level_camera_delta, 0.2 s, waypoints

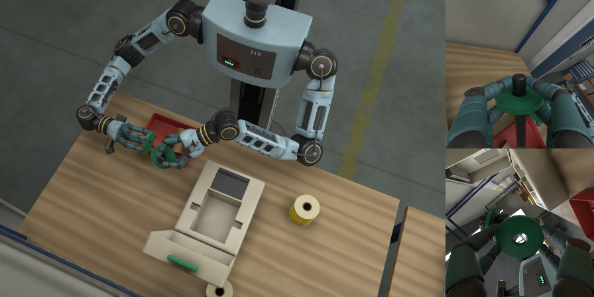R -231 1124 542, 92 0 -40, 23 82 53, 64, tips 19 -40 131, 19 41 131, -19 39 131, -19 -39 131. L -162 1061 463, -87 42 -27, -48 -55 69, 14, tips 18 14 130, 19 -16 129, -19 -15 129, -19 16 129. Base. Camera 1315, 2 91 42, 100 -2 0

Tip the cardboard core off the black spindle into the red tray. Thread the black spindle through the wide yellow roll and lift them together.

R500500500500500500485t500517498i503472495m503474495r503525495 L499499500500500500486t500474486i500539472m500529483r500473487
